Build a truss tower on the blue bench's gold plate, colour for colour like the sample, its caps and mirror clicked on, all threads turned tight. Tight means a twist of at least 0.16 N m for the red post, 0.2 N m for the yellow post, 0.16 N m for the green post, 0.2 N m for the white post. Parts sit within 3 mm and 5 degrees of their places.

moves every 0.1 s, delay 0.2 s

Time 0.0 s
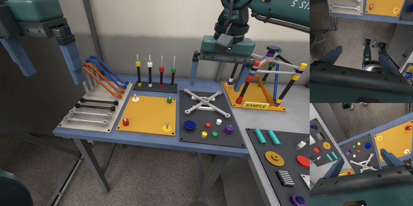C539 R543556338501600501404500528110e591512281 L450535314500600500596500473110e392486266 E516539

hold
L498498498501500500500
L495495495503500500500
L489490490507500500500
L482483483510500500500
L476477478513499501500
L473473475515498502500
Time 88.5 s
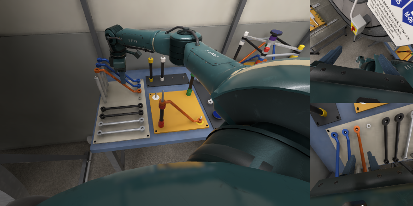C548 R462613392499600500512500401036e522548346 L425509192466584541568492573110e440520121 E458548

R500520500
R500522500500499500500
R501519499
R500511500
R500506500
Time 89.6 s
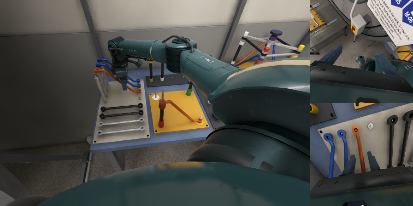C548 R462624392500600500512500401036e519553345 L425509192466584541568492573110e440520121 E458548

R500500500500500500500
hold
hold
hold
hold
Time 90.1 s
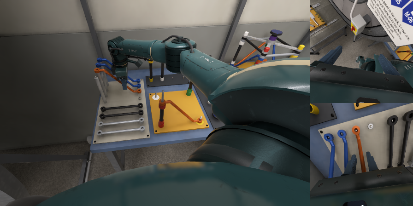C548 R462624392500600500512500401021e519553345 L425509192466584541568492573110e440520121 E458548

hold
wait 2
R500497500
R500490500
R503486500500496500500
R508486500500488500500
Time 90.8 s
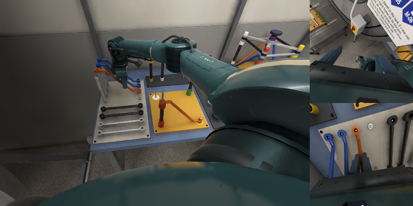C548 R462623392500600500512500401010e519552345 L425509192466584541568492573110e440520121 E458548

R515488499500476500500
R524488498500463500500
R529489498500454501500
R531489498500451501500
R532490498500450500500
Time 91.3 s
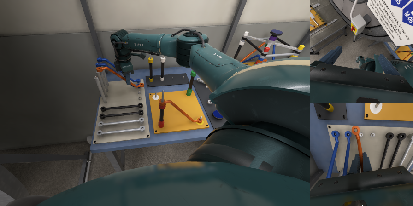C548 R470616391501600500553500415010e533549348 L425509192466584541568492573110e440520121 E458548

R532491497500449500500
R532491497499449500500e532489499
R532491498500449500500
R532492498500449500500
R532492498500450500500
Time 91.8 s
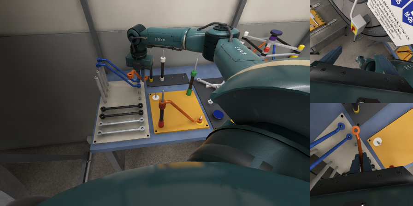C548 R488611390500600500600500494010e551544348 L425509192466584541568492573110e440520121 E458548

R532492498500449500500
R532493497500449500500
R532493497500449500500
R532494498500449500500
R529495498500453500500
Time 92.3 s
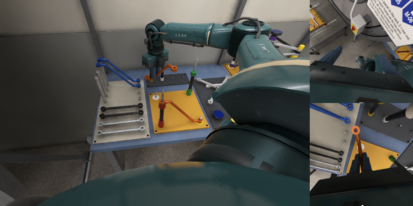C548 R505607388500600500564500577010e567542344 L425509192466584541568492573110e440520121 E458548

R526497498499458500500
R519500499499468499500
R512502499500480499500
R507503499500489500500
hold
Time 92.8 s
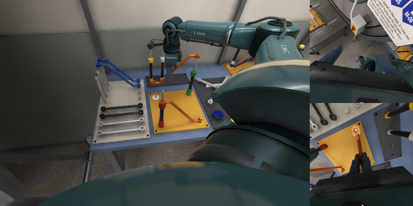C548 R518605387501600500495500600010e576541340 L425509192466584541568492573110e440520121 E458548

R500500500500499500500
hold
R500500500
hold
hold
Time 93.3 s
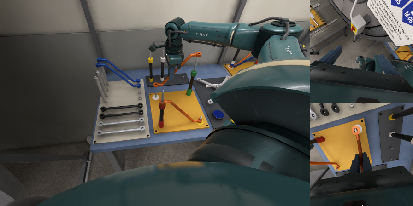C548 R519606387500600500489500599010e577541340 L425509192466584541568492573110e440520121 E458548

R499507500
R499514500
R499518500
R500519501
R500521501
R500521500e496502502
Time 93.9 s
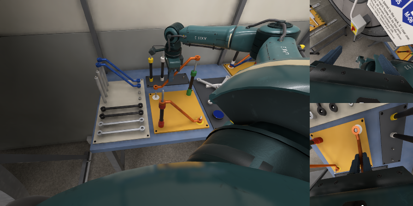C548 R519612387501600500489501599010e575542340 L425509192466584541568492573110e440520121 E458548

R500520500
R500519501
R500518500
R500514500
R500508500
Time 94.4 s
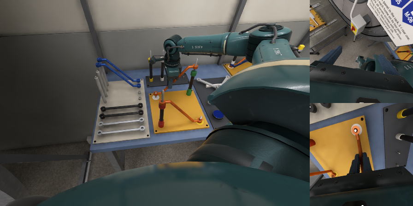C548 R519623387501600500489500599010e573545341 L425509192466584541568492573110e440520121 E458548

hold
R500500500
hold
R500500500500500500526
hold
hold
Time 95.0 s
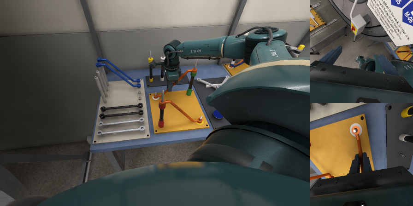C548 R519626387501600500489500599010e573545341 L425509192466584541568492573110e440520121 E458548

hold
hold
hold
R500499500
R500494500
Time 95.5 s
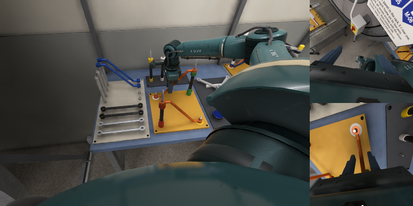C548 R519626387501600500489500599036e573545341 L425509192466584541568492573110e440520121 E458548

R498487500500502500500
R492482499500513500500
R484480498500525500500
R475482496500537500500
R469485495500544500500
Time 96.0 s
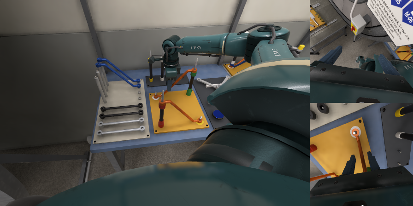C548 R516619387500600500508500600036e572544342 L425509192466584541568492573110e440520121 E458548

R467487494500549500500
R467489495500550500500
R468490495500549499500e476499508
R468491495500549499500e476498507
R468492494500549500500e477498506
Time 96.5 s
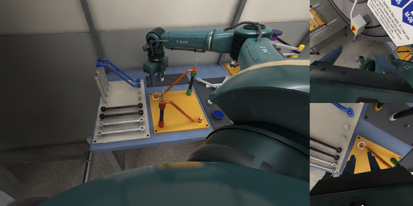C548 R498612384500600500582500557036e562544346 L425509192466584541568492573110e440520121 E458548

R467492495500550500500
R467492495500550500500
R467493495500550500500
R467493494500550500500
R467493494500550500500
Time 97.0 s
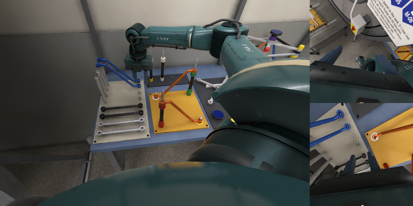C548 R481608381500600500595500470036e548544349 L425509192466584541568492573110e440520121 E458548

R468494495500549500500
R469495495500548500500
R472497495500542500500
R477498496500535500500
R484501498500524500500
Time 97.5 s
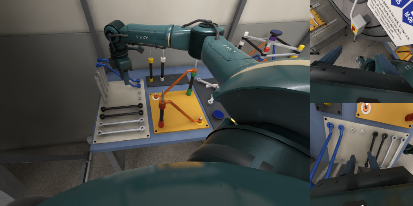C548 R464605379500600500537500407036e533545349 L425509192466584541568492573110e440520121 E458548

R490503499500515500500
R496503499500507500500
hold
hold
hold
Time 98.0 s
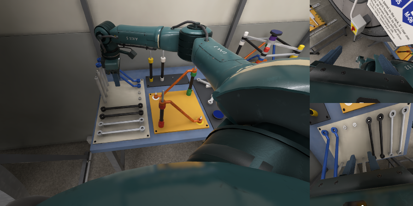C548 R459605378500600500512500401036e528545348 L425509192466584541568492573110e440520121 E458548

R500500500
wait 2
B502498500
B508492500
B517483500
B525475500
B528472499
B528472499
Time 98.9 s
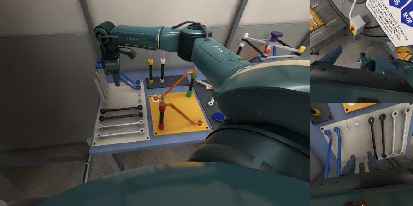C548 R459605378500600501512501401036e528545351 L425509192466584542568491573110e440520124 E458548

B525475500
B518482500
B509491500
hold
hold
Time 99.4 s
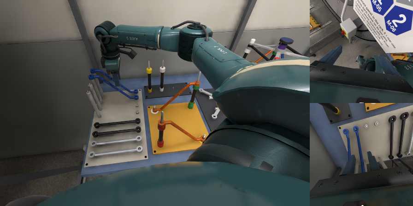C548 R459606378500600500512500401036e528545348 L425509192466585541568492573110e440520120 E458548

hold
hold
hold
hold
hold
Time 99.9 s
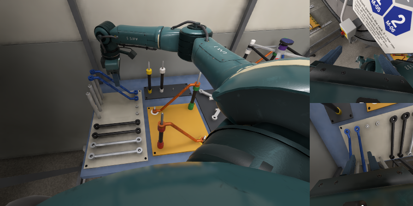C548 R459606378500600500512500401036e528545348 L425509192466584541568492573110e440520121 E458548

hold
R500502500
R500510500
R500520500
R501532500
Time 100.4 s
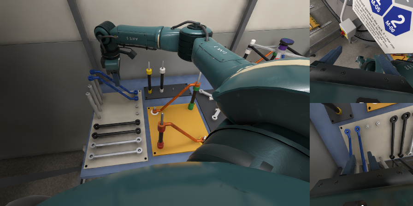C548 R459606378500600500512500401036e528546348 L425509192466584541568492573110e440520121 E458548

R500538500
R500532500
R500520500
R501510500
hold
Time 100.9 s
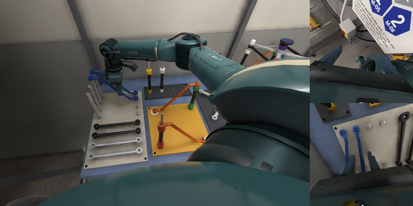C548 R459622378500600500512500401036e526553346 L425509192466584541568492573110e440520121 E458548

hold
hold
R500500500499500500500
hold
hold
R500500500500500500464
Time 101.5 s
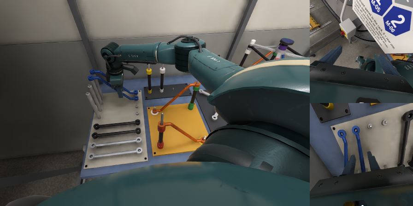C548 R459624378500600500512500401036e526554346 L425509192466584541568492573110e440520121 E458548

hold
hold
hold
hold
hold
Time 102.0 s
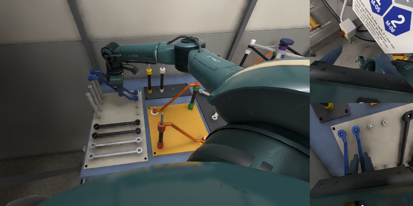C548 R459624378500600500512500401011e526554346 L425509192466584541568492573110e440520121 E458548

R500499500
R500494500
R501487500500499500500
R507484495501493501500
R515485488500484501500
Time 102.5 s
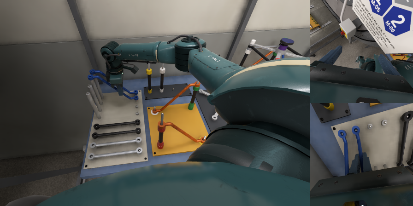C548 R459621378500600500513500401010e526552347 L425509192466584541568492573110e440520121 E458548

R529484478500470500500
R540482469500459500500
R547481463500453500500
R549482462500451500500
R549483462500450499500
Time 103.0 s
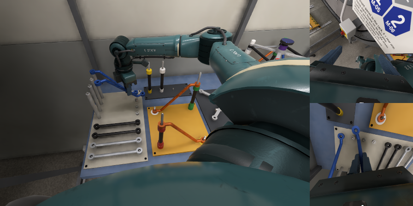C548 R476612365499600501566501425010e549547348 L425509192466584541568492573110e440520121 E458548

R548484462500450499500
R542488466500456499500
R535493472499463499500
R524499481499475499500
R513503490499487500500
